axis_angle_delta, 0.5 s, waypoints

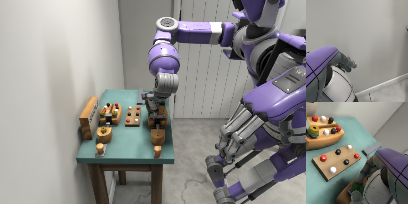R 452 -28 58, 0 0 -100, 39 -92 0, 9, tips 17 30 107, 18 63 107, 6 45 65, -10 42 58. L 269 441 332, 0 0 -100, -98 -18 0, 96, tips 15 12 123, 21 -106 124, 4 -106 125, -13 -107 122. Base. Camera 438 709 573, 1 -85 -52, -100 -1 0

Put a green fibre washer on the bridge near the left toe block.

right position: 0.0 0.1 -0.3; rotation: 0.45 -0.59 0.67 0.1; gripper: 0.0; thumb: 0.0 0.3 -0.2; index: 0.0 -0.6 -0.2; middle: 0.0 0.0 0.0; ring: 0.0 -0.1 0.1
left position: 0.0 0.0 0.0
base: 0.0 0.0 0.0
